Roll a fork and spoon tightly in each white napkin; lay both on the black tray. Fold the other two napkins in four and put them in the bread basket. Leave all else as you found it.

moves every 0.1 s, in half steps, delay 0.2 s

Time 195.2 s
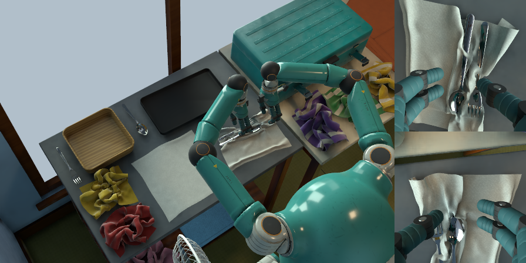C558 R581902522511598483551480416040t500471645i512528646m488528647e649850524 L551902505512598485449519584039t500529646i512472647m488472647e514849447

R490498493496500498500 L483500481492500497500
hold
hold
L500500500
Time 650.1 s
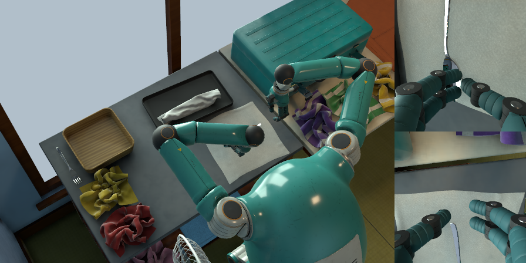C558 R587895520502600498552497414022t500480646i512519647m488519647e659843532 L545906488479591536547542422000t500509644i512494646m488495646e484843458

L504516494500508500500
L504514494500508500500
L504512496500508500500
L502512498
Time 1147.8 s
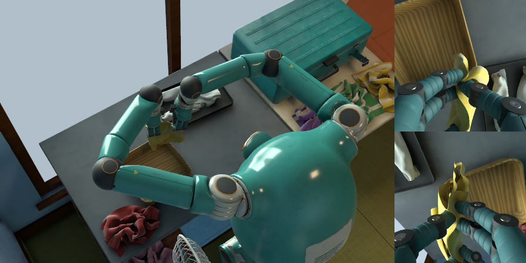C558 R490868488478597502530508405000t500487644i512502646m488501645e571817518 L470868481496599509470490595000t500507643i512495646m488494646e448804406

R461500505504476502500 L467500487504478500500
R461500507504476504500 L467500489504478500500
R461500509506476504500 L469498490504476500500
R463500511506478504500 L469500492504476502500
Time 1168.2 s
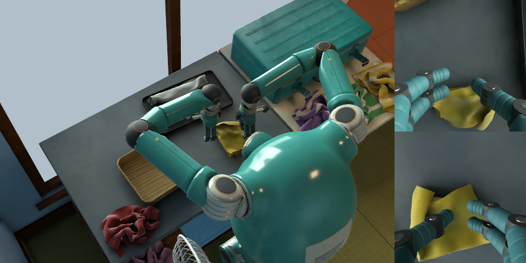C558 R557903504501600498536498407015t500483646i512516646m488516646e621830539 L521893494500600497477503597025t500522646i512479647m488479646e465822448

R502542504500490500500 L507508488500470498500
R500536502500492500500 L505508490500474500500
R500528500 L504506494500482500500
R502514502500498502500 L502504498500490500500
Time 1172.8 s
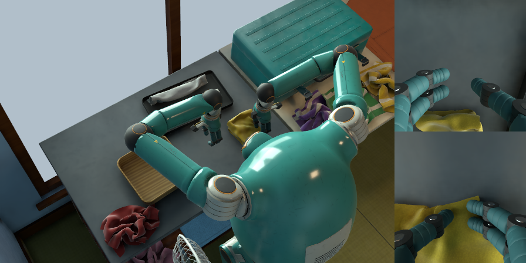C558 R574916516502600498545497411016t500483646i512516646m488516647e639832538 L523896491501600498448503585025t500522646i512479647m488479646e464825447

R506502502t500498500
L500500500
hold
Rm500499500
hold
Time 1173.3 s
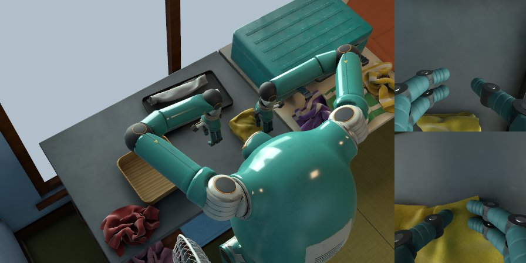C558 R576916516501600498546497411016t500482645i512516646m488516647e642831537 L523896491501600498448503585025t500522646i512479647m488479646e464825447

L504500502t500505500i500495500m500495500
L515502507500502500500t500508500i500493500m500493500
Rm500501500 L529506512t500507500
L541512517500504500500
L547516520502504500500
Rt500500501 L547520520502504500500
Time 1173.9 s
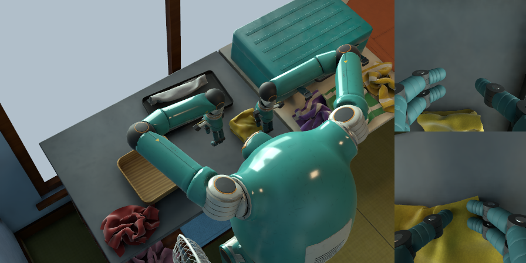C558 R576916516501600498545497411016t500482645i512516646m488516646e642831537 L526896493501600498448503586037t500528646i512474647m488474646e467825449

L543522517500504500500
L537526517500506500500
L535530515502506500500
L531530512502504500500
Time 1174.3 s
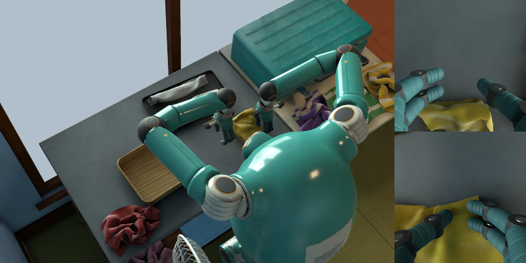C558 R576916517501600498545497411016t500483646i512516646m488516646e642831537 L536900496501600498451502587040t500529646i512472647m488472646e474829456

L527532510
L523538510500502500500
Rt500499500 L519542508e523518512
L513534507
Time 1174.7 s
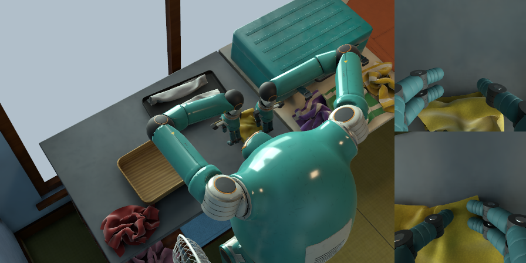C558 R576916517501600498545498411016t500483646i512516646m488516646e642831537 L542907499500600498454502589040t500529646i512472647m488472646e480833460

L508526505
hold
L500504500
hold
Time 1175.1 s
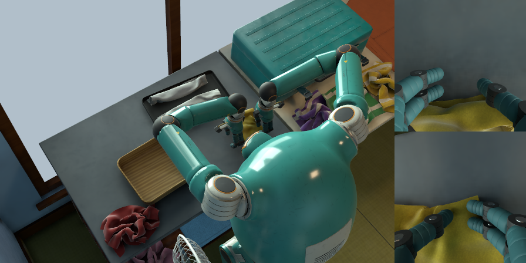C558 R576916517501600498545498411016t500483646i512516646m488516646e642831537 L546914501501600498454502589040t500529646i512472647m488472646e485837462

hold
L506500502
L510500507
L515500509
L517502511
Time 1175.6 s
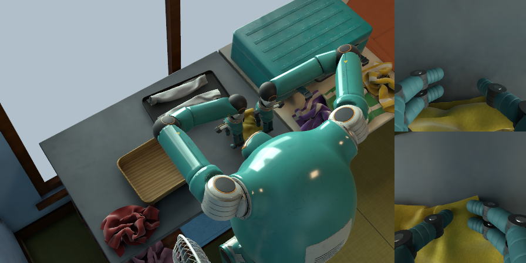C558 R576916517501600498545497411016t500483646i512516646m488516646e642831537 L546915501501600498454502589040t500529646i512472647m488472646e485837462

L519502512
L519500512
L519500512
L519500512
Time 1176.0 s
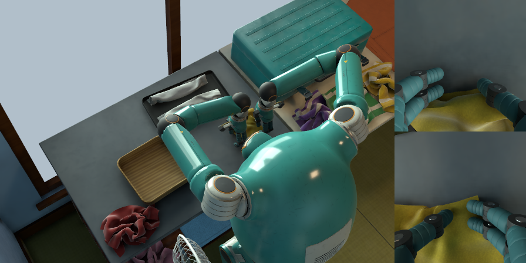C558 R576916517501600498545497411016t500483645i512516646m488516646e642831537 L550915503501600498454502589040t500529646i512472647m488472646e489838464

L515500509
L512500507
hold
hold
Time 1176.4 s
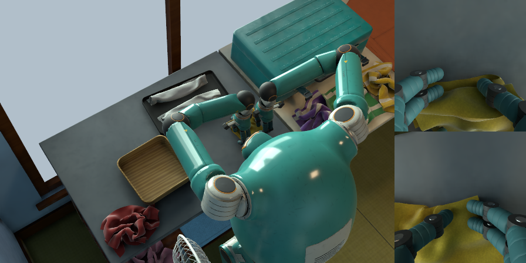C558 R576916517501600498545497411016t500483645i512516646m488516646e642831537 L553915505501600498455502589040t500529646i512472647m488472646e492838466

hold
L500504498502500500500
L498508498
hold
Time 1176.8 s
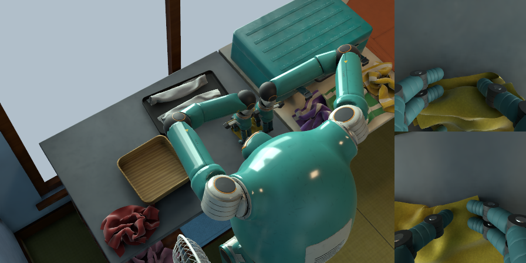C558 R576916517501600498545497411016t500483645i512516646m488516646e642831537 L554915506501600499454501589040t500529646i512472647m488472646e493838466

Rm500500501
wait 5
L500502500
hold
Rm500500499 L500504500
hold
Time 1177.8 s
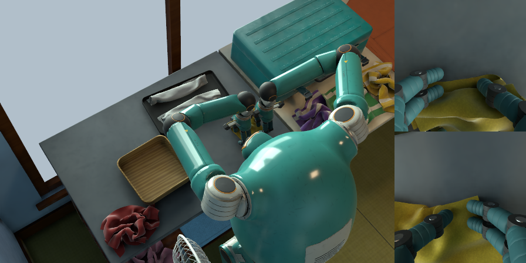C558 R576916517501600498545497411016t500483646i512516646m488516647e642831537 L554916505500600499454501589040t500529646i512472647m488472646e493839466

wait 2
Lm500499501
L496502498
Rm500500501 L487502493
L479502490
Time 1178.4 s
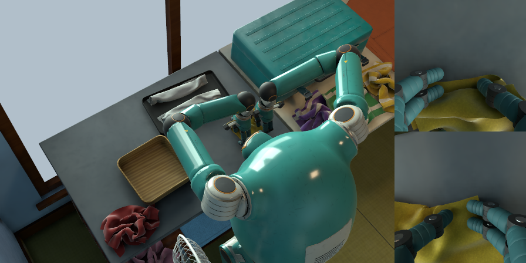C558 R576916517501600498545497411016t500483645i512516646m488516646e642831537 L554916505501600499454501589040t500529646i512472647m488472646e493839466

L477502490
L479504488
L479504488
Rm500501500 L479502488
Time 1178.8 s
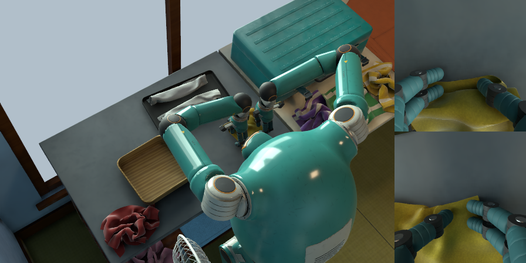C558 R576916517501600498545498411016t500483645i512516646m488516647e642831537 L550916504501600499454501589040t500529646i512472647m488472647e489838464

L477502488
L477504488
L477502488
L479502488
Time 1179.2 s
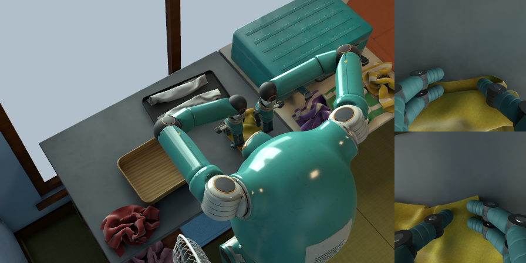C558 R576916517501600498545497411016t500483645i512516646m488516647e642831537 L545916501501600499454501589040t500529646i512472647m488472647e485838462

L479504490
L479502490
L477502488
L477502488
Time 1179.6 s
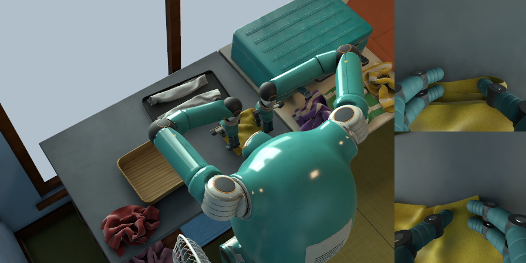C558 R576916517501600498545498411016t500483645i512516646m488516647e642831537 L541916499501600499454501589040t500529646i512472647m488472647e481837460

L479502488500500500500m500499500
L479502490
L479502488
L477502488
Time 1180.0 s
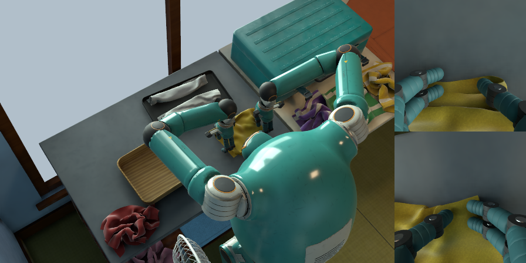C558 R576916517501600498545498411016t500483645i512516646m488516647e642831537 L536916497501600499454501589040t500529646i512472647m488472647e477837457

L479502490
L485502493
L492502495
hold
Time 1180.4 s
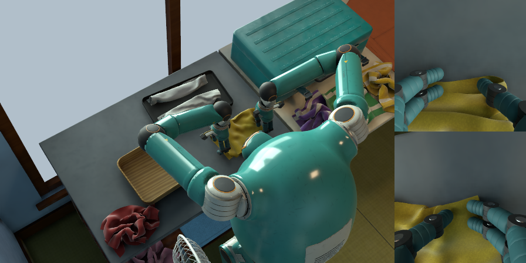C558 R576916517501600498545498411016t500483645i512516646m488516647e642831537 L532916494501600499454501589040t500529646i512472647m488472646e473836453

hold
hold
L496502500
L488502495
L485502493
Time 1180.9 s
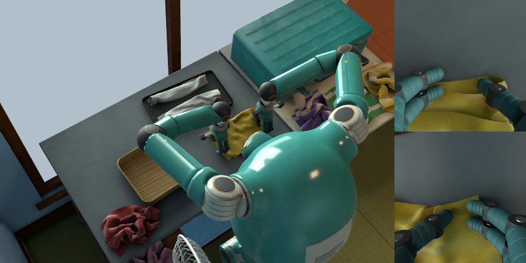C558 R576916517501600498545498411016t500483645i512516646m488516647e642831537 L531916494501600499454501589040t500529646i512472647m488472646e472836453

L483502493
L483502493m500499501
L483502491t500500499
L483502491
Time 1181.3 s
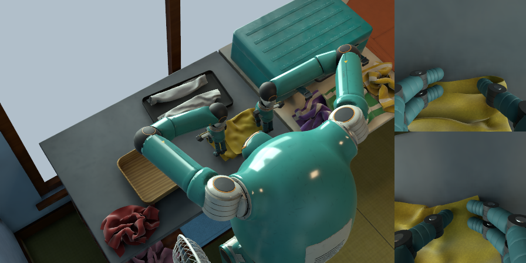C558 R576916517501600498545498411016t500483645i512516646m488516647e642831537 L528916493501600499454501589040t500529646i512472647m488472646e470836451

L481502492
L483502493
L483502491t500500501
L483502491
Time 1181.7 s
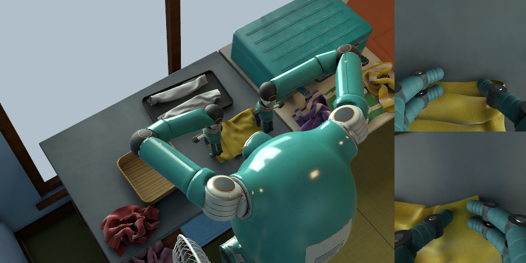C558 R576916517501600498545498411016t500483645i512516646m488516647e642831537 L524916491501600499454501589040t500529645i512472647m488472647e467835448

L483502493
Rt500500501 L483504493
Rt500500501 L483502491
Rt500500501 L483502491m500500499
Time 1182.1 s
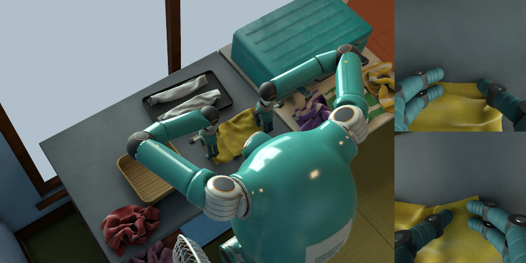C558 R576916517501600498545498411016t500483645i512516646m488516647e642831537 L521916489501600499454501589040t500529646i512472647m488472647e465835445

Rt500499500 L481502490m500500499
L487502493m500500499
L494502498m500500501
Lm500500501
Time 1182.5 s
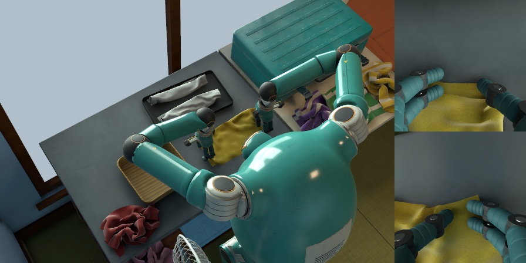C558 R576916517501600498545498411016t500483646i512516646m488516647e642831537 L517916487501600500454501589040t500529646i512472647m488472646e462834442

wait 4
Lt500501500
L500504500
L498504500t500501499
L494504498
L490504495
L490504495
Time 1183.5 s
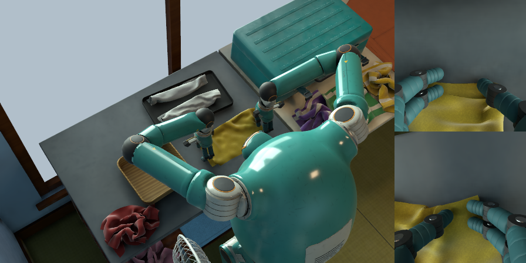C558 R576916517501600498545498411016t500483646i512516646m488516647e642831537 L517916487501600499454501589040t500529645i512472647m488472647e462834441

L492504495t500500501
L492504495m500499500
L490504493
L490504493t500499500
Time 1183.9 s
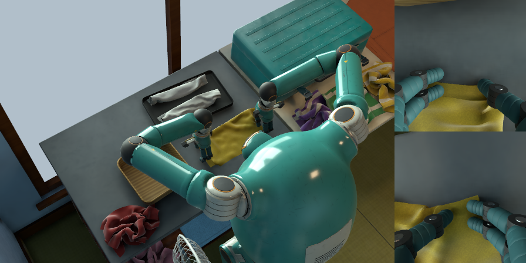C558 R576916517501600498545498411016t500483646i512516646m488516647e642831537 L515916486501600499454501589040t500530645i512472647m488473646e461834440

L492504495
Li500499500
Lm500498501
hold
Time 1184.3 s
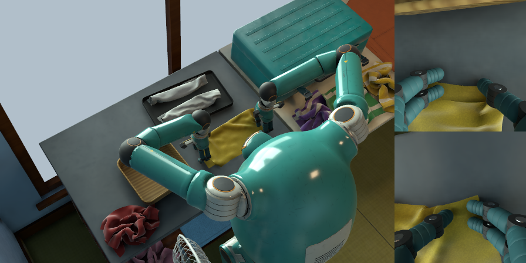C558 R576916517501600498545498411016t500483646i512516646m488516647e642831537 L514916485501600499454501589040t500529646i512472647m488473646e460833439

hold
R500490500 L498490500
R500478500 L498478500
R498470500 L500468500500500500500
R500472500 L502468500m500501500
R500482500500498500500 L500480502
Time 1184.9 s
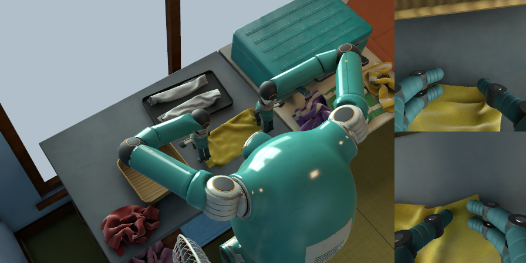C558 R576914517502600498545497411016t500483646i512516646m488516647e642830538 L513914485501600499454501589040t500529645i512472647m488471647e459832438

hold
hold
hold
R500494498500508500500t500496500i500504500m500504500 L502494506500508502500
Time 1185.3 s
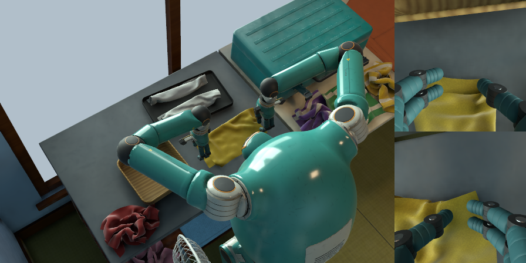C558 R576910516501600498546497411016t500482646i512516646m488516647e643828538 L513910485501600499454501589040t500529645i512472647m488472647e459830438

R500486494500518500500t500488500i500512500m500512500 L503486512498516502500
R501480492500526500500 L503480518498524500500
R499480490500530500500 L502478522500530500500
R497478488500532500500 L504476524500534500500
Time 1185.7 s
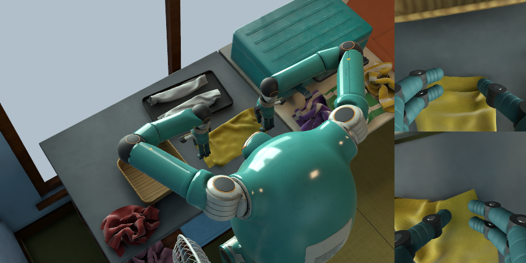C558 R576908516501600498541498409023t500479646i512519647m488520647e643827538 L513908486500600499459501591040t500529645i512472647m488472647e459829440

R495480486500534500500 L508478525500534500500
R493482485500534500500 L510480523500532500500
R491482485500534500500 L510482523500532500500
R491484487500532500500 L510484525500534500500
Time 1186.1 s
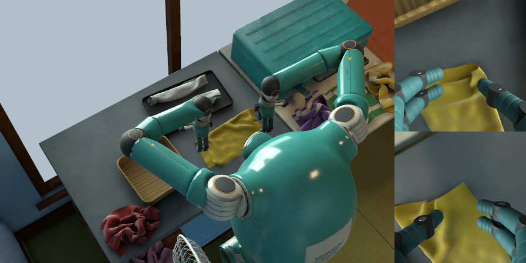C558 R576904513501600498518498402040t500471646i512528647m488528647e643826538 L514904491500600499482501598040t500529645i512472647m488472647e461825443

R489486485498532500500 L512488523498534500500
R487488485498534500500 L514488521498532502500
R487490485500534500500 L516490521500532500500
R487494485500532500500 L516494521500532500500
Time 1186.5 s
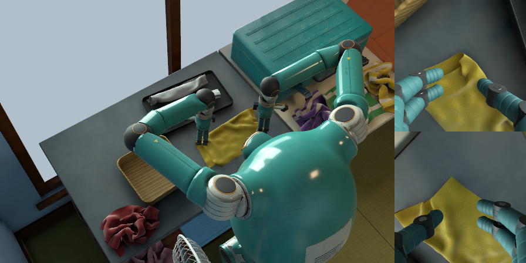C558 R574900510500600498493498400040t500471646i512528647m488528647e641826538 L517900496500600498507502600040t500529645i512472647m488472647e464824447

R485496487500532500500 L519496519500534500500
R483498487500534500500 L521496520500534500500
R483498487500534500500 L523498518500532500500
R479500484500532500500e472504502 L525500518500532500500
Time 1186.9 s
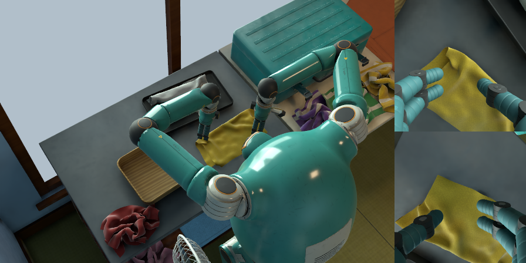C558 R571898507499600498469498405040t500471646i512528647m488528647e637827539 L520898501499600498531502595040t500529645i512472647m488472647e468823451

R475502484500532500500 L527502520500534500500
R471504482500534500500 L528504522502534500500
R469506480500534500500 L530506522502532500500
R469508480500532500500 L532508523500532500500
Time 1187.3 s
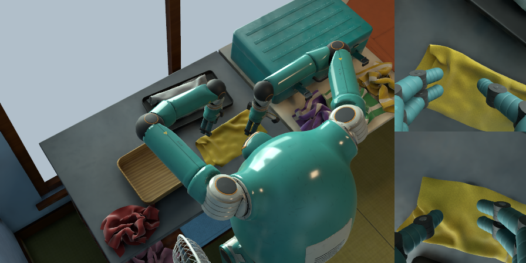C558 R566898504499600499447498416040t500471646i512528647m488528647e631829539 L525898505499600498553502585040t500529645i512472647m488472647e473823456

R467508479500532500500 L535508521500532500500
R469510480500532500500 L533510521500534500500
R471512482500532500500 L531512520500532500500
R473520484500526500500 L529522516500524500500
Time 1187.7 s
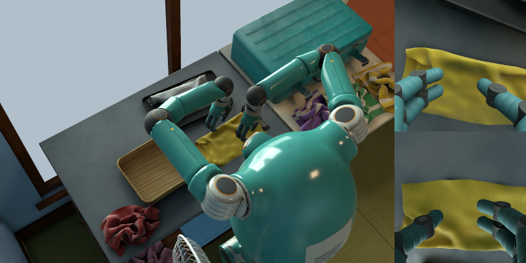C558 R559900500499600499427498431040t500471646i512528647m488528647e623833538 L532900510498600499572502569040t500529645i512472647m488472647e479824461

R475528486500516500500 L527528514502516500500
R481532490500508500500 L521532510500508500500
R486530497 L516530505
R494520500 L508520501
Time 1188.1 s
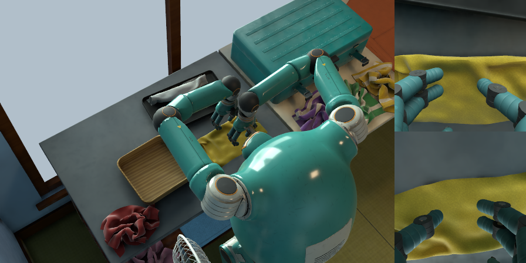C558 R553904496499600499416499446040t500471646i512528647m488528647e616838537 L539904513498600499584502554040t500529645i512472647m488472647e486827465

L502506500502500500500
L500500500
hold
hold
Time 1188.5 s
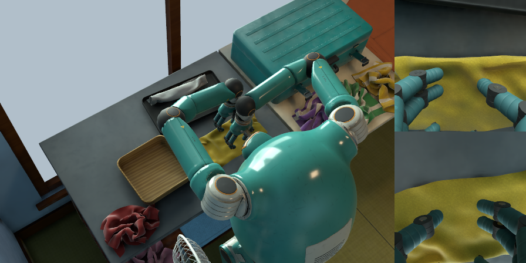C558 R552908496499600500415499447040t500471646i512528647m488528647e614841536 L541908514498600500585502553040t500529645i512472647m488472647e488830466

R502508498 L500510500
R502518498 L500518500
R502522498500498500500 L500524498498500498500
R500522500 L498522500
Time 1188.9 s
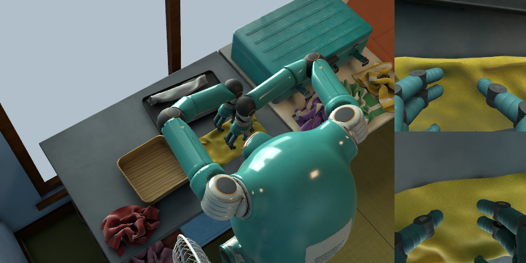C558 R552910496499600499415499447040t500471646i512528647m488528647e614841536 L541910514498600500584502553040t500529645i512472647m488472647e488830466

R500522502 L498522502
R500520502 L498520502
R500514502 L500514502
hold
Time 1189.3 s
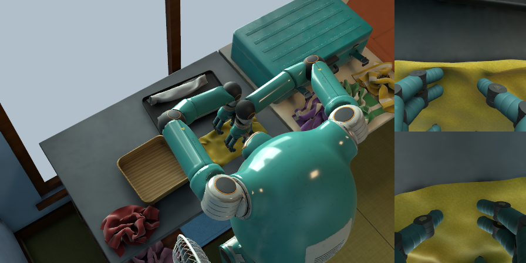C558 R552914496499600499416499446040t500471646i512528647m488528647e615844535 L540914514499600499584501553040t500529645i512472647m488472647e489833465

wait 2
L500502498
R500504500 L500504500
R500506500 L498506500
R500506500 L500506500
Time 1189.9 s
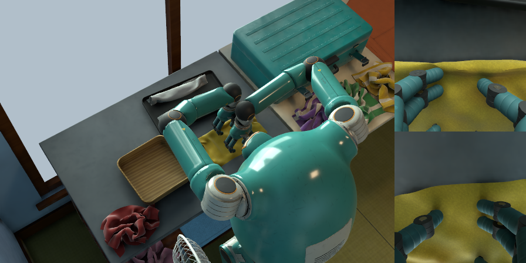C558 R552916496499600500416499446040t500471646i512528647m488528647e615845535 L541916514499600499585501553040t500529645i512472647m488472647e489834465

R500508500 L500506500
L500508500
Lm500500499
R500506500498500502500t500501500
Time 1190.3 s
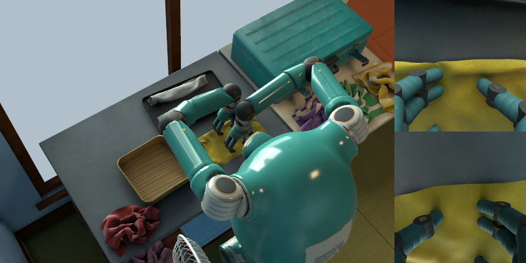C558 R552916496499600500416499446040t500471645i512528647m488528647e615845534 L541916514499600499584501553040t500529645i512472647m488472647e489835465

hold
Lt500501501i500501500m500501500
hold
Lt500502501
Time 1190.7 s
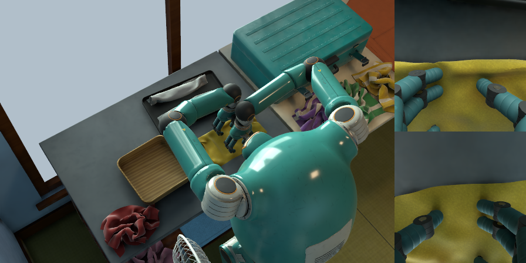C558 R552916496499600500416499446040t500471645i512528646m488528647e615845534 L541916514499600500584501553039t500528645i512471646m488472646e489835465

Rt500504500i500495500m500495500 Lt500496500i500505500m500504500
L498506498
Rm500495500 L498504498m500504500
Rt500504500i500495500m500495500 Lt500496500i500505500m500504500
R498504500t500504500i500495500m500495500 Lt500496500m500504500
Rm500495500 Lt500496500i500504500m500504500
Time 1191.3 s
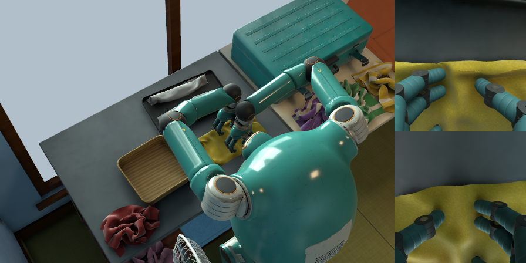C558 R552916496499600500416499446034t500473645i512524646m488524647e615845534 L541916514500600500585501553033t500526645i512475646m488475646e489835465

Rt500504500i500495500m500495500 Lt500496500i500504500m500504500
R500506502t500504501i500495500m500495500 L498506500t500496500i500504500m500504500
Ri500495500m500495500 Lt500496500i500504500m500504500
R500506500t500504501i500495500m500494500 Lt500496500i500504500m500504500
